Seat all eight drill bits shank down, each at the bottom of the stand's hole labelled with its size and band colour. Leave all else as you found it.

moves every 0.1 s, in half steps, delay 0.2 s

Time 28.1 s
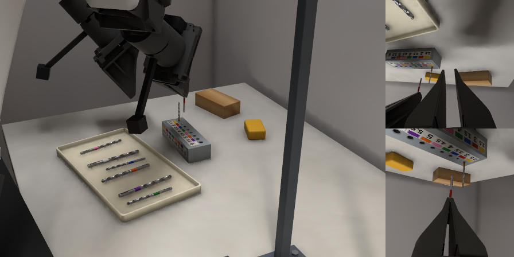C526 R494577458540554574413498549002 L472583465566575500481516597013

R494538492496502502500
hold
hold
R496528493
hold
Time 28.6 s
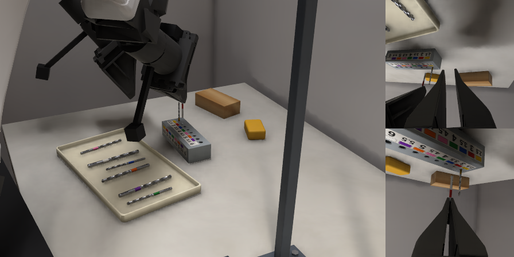C526 R493580458541554574413499549002 L472583465566575500481516597013

hold
R497516497500504503500
R499506499502504504500
R500504500
R500508500
R500518497497502503500
R498530496494502503500
R497536494
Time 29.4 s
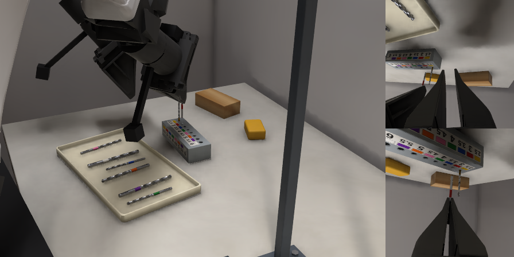C526 R493580458541554573413498550002 L472583465566575500481516597013

R497544492492502503500
R495554485487502505500
R494560478486502506500
R494550483
R495544487492502503500
R495542490493502504500
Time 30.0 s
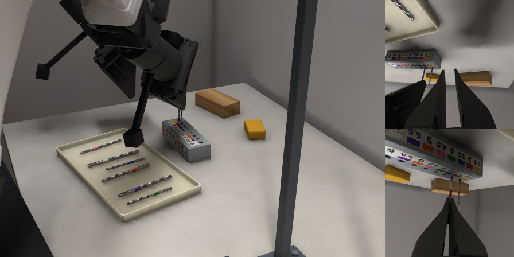C526 R493583458540556572413498550002 L472583465566575500481516597013

hold
R497542492494502503500
hold
R495544490
R495546487
R494552480489500500500
R492556476486500498500
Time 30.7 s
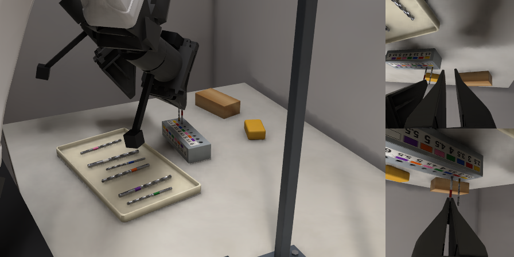C526 R493584458541555573414497550002 L472583465566575500481516597013

R492560473
R492562473486498498500
R492566473
R493566475
R492566473
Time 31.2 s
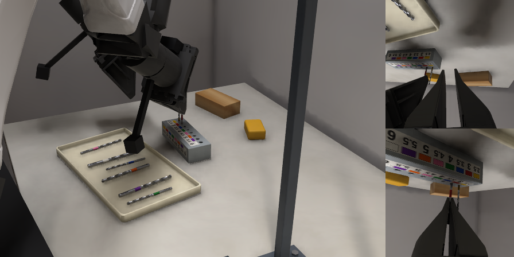C526 R493586458541555573413498550002 L472583465566575500481516597013

hold
R494542480489500500500
R495530487493500499500
R497528489
hold
hold
R500500500500500500500
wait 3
R497502500500500500510
R497502500500500500508
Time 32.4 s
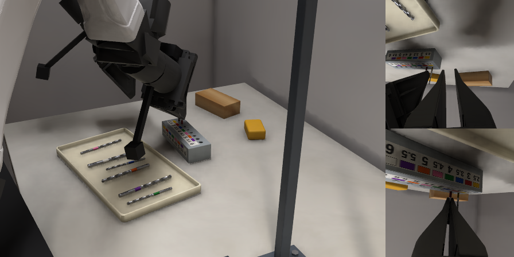C526 R493588459541554573413499550002 L472583465566575500481516597013

hold
hold
R497496497499500499500
R493482490501502499500
R489470482506500497500
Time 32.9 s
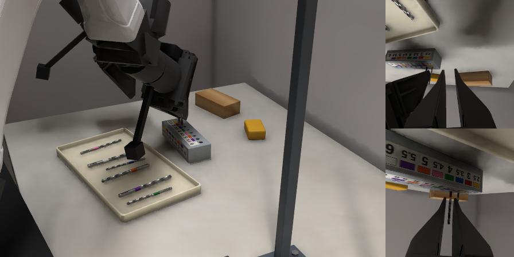C526 R493588459541554573413499550010 L472583465566575500481516597013

R488464472507496496500
R493450463511490494500
R507434454517482488500
R523426437521478484507 L501506499500498503500
R537426411519476482500 L504508498503486506500
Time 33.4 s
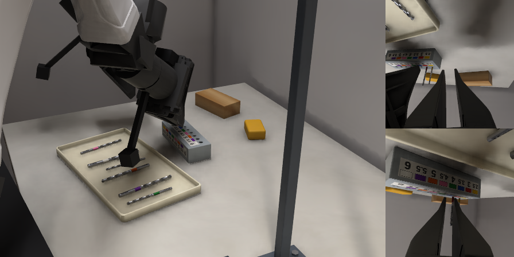C526 R491586450539555574412500547010 L472583465566575500481516597013

R549432392518478481500 L508512488507472507500
R549438389514480483500 L513518468514458508500
R542446402512482484500 L519524438519450506500
R534454428511488488500 L522528411521446504500
R525464455510494490500 L522534397521446498500
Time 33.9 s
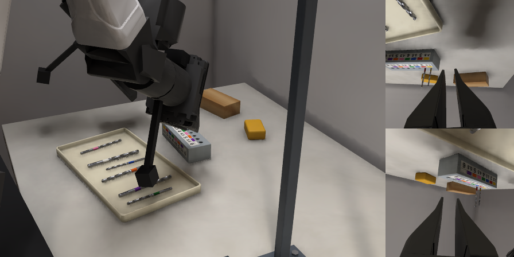C526 R499580429538550578409504541017 L474584460563577510471511595013

L516536398521452495500
R504478496 L511536406521458492500
L506534423518468492500
R500480503 L504528443
L502522463510484495500
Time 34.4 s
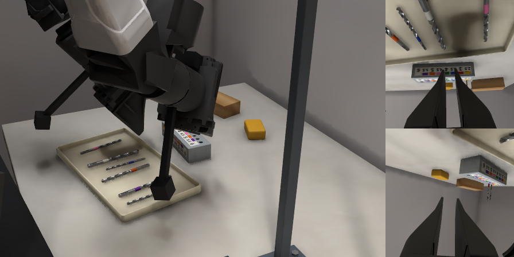C526 R503578423538548579409505540017 L478591435561574529454502589013

L502516480507490498500
L501512493
hold
hold
hold
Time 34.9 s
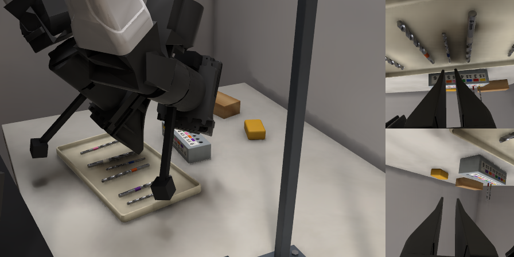C526 R503578423538548579409505540017 L478593430561572533451501587013

L500516500501500501500
L499526499499504501500
L497536497
L497540497
L491542497500506503500
L486540500500504506500
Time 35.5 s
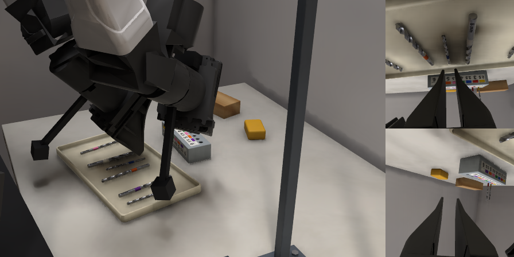C526 R503578423538548580409505540017 L478595431562572533451502587013

L486530500500504506500
L490522499
L490522499499504504487
hold
hold
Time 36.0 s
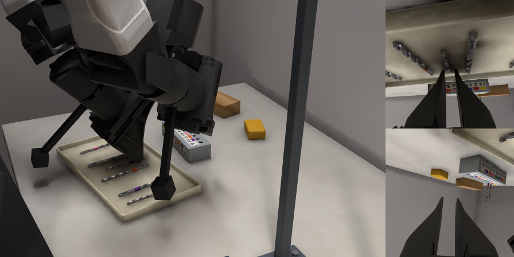C526 R503578423538548580409505540017 L477597431561572533452501588003

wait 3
L493488499500502503500
L499460499499504501500
L491454497489508506500
L486456495475512509500
L484466499462516514500
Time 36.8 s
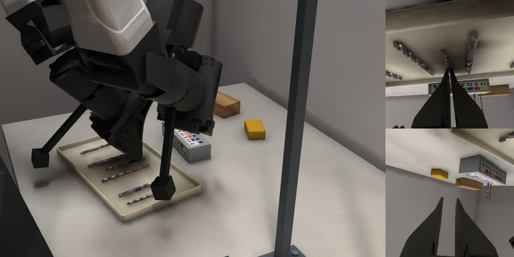C526 R503578423538548580409505540017 L477597431561572533452501588002

L478484509453516521500
L472494518450518530500
R499482501504500498500 L471496519446518534500
R494484500503510506500 L471498514448518539500
R486484500500522514500 L476496508448516541500
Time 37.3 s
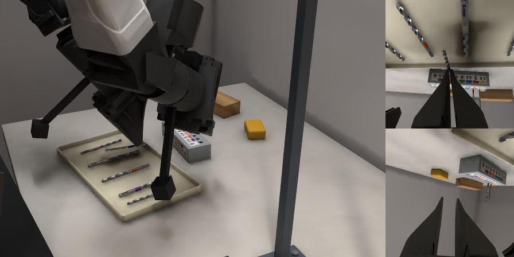C526 R503578423538548580409505540017 L477592434557581514455516588002

R467486500499534521500 L483494503449514543500
R442486501497544527500 L476500502451512547500
R415476506499552524500 L461506504451508555500
R397466508501558517500 L452502504451506558500
R390466512503550497500 L453490503453504560500
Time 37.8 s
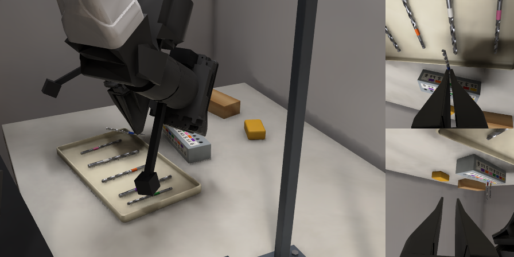C526 R497578424542552575413499549017 L478590440542590489454532583002

R396470518502538477500 L456480500453502560500
R418474530503520462500 L456474497453500560500
R442474544504504455500 L453472495454498561500
R462478561505492450500 L447470492455498562500
R473482573505484447500 L447468492455496562500
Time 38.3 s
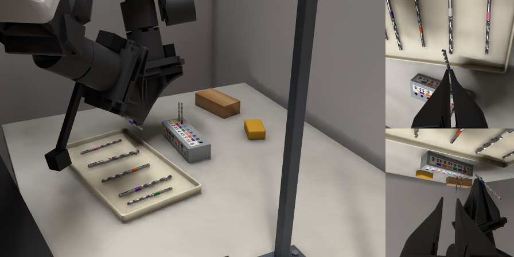C526 R471574430554549568421503561017 L476587443515592465443537574002

R478486573505482450500 L453468492460496558500
R481490567503482456500 L460470493464494554500
R485492551503486467500 L474482495
R490494534 L483494498481496526500
R496494521504496487500 L487498496488498516500
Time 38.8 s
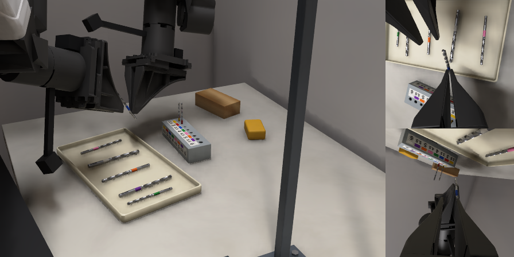C526 R465575440557536574418524551017 L473583444492585448432533565002

hold
L496502499
R500494511503500497500
hold
hold
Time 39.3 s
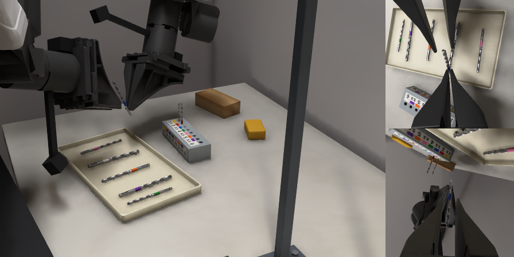C526 R465575441557533575418528550017 L472582444488583446429531564002

R502506513496498499500
R505514518490498502500
R511512527489496503500
R512512531
R516510526489498503500
R515510519492500500500
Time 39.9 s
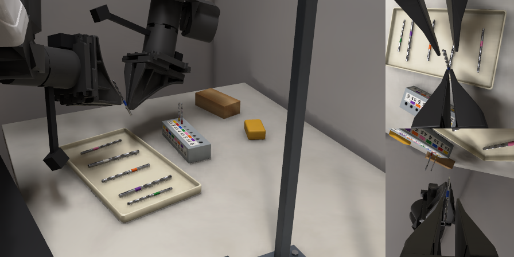C526 R466574444556534576417527549017 L472582444487583446429531564002

R509512511
hold
hold
R503518503493500499483
R503516503494500500500
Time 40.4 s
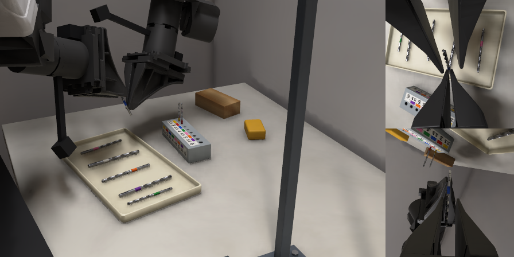C526 R468572447556535575417527549017 L472582444487583446429531564002

hold
hold
L500504497
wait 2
L500504497494500503510
hold
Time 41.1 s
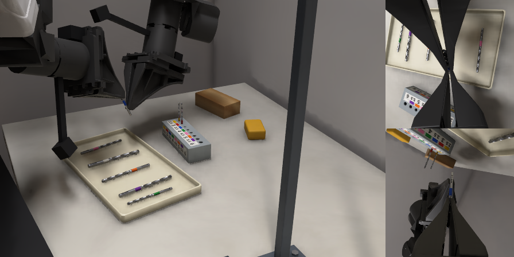C526 R468573447557535575418527550002 L472582444487583446429531564003

hold
hold
L499508504497500503500
L501510517502502504500
L512516528504502498500
L528524537507502487500
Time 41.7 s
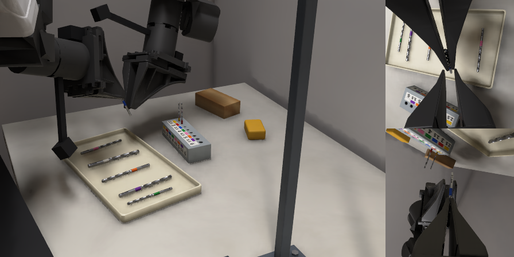C526 R468573447557535575418527550002 L472582444487583446430531564012

L534526543510502474500
L536520547513504463500
R497504506499498501500 L537516548517506450500
R496486510503498503500 L536502553522508441500
R501484517500492508500 L544486558526510431500
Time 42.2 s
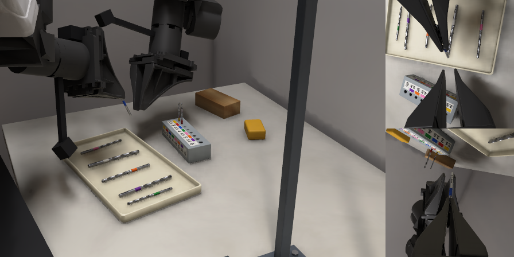C526 R468573447557535575418527550002 L475586449495585448433535565012

R511492521494486519500 L552482562531510425500
R535508521487482532500 L554486562534510425500
R566526520482486543500 L549494559536508429500
R593534518483492550500 L546498551539508432500
R607532523489500553500 L545494542542508435500
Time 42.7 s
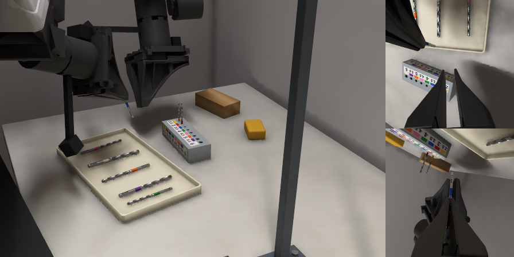C526 R475575449549544575413520544002 L478586457524589460450546573012

R599530529497504550500 L548488537544508435500
R576534536501504540500 L554478534546506433500
R542536531502502530500 L555472532547504435500
R516534526502500518500 L552468527547502435500
R496536516500498511500 L546468524546500439500
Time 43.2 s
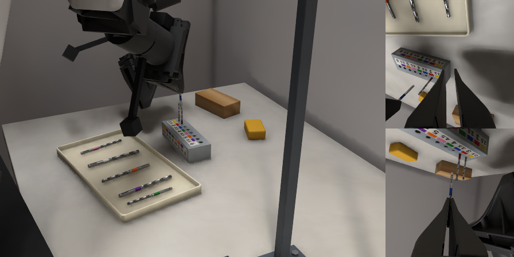C526 R495574455543551575413502549002 L479587461545586475465543583012

R490544499496498507500 L538468521543498445500
R490548490495500506500 L527470515537498455500
R491542489 L519476506526498469500
R491538489496500504500 L513478501516500480500
hold
